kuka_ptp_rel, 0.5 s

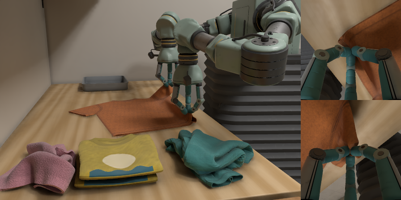R joints 75 9 -76 111 132 -134 -52, 383 23 75, -3 -1 -100, -93 -36 3, 2, tips 0 -10 142, 7 3 141, -8 3 141. L joints 54 60 -57 134 -146 128 43, 342 281 39, -3 -1 -100, 93 36 -3, 0, tips 0 10 143, 5 -3 141, -6 -3 141. Torso joints 263. Base. Camera 468 1136 289, -1 -97 -24, -100 1 0

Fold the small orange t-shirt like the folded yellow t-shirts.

R: PTP_REL {A1 6.25, A2 -4.89, A3 -0.17, A4 -19.70, A5 10.55, A6 -3.19, A7 -9.51}
R: GRIP(18.2)
L: PTP_REL {A1 3.98, A2 -1.21, A3 -0.44, A4 -9.15, A5 6.83, A6 2.95, A7 -7.51}
L: GRIP(21.5)
